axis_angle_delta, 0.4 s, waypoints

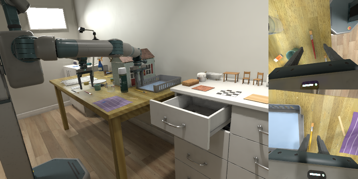R 793 -156 140, 5 0 -100, -100 4 -5, 34. L 488 220 139, 0 -1 -100, -100 2 0, 93. Base. Camera -23 -1204 484, 56 78 -27, 79 -60 -9

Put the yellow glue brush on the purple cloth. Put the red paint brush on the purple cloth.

right position: 1.0 0.1 -2.5; gripper: 3.1
left position: 0.1 -0.1 -2.7; rotation: 0.09 0.33 0.94 0.3; gripper: 3.8
base: 0.0 0.1 0.0
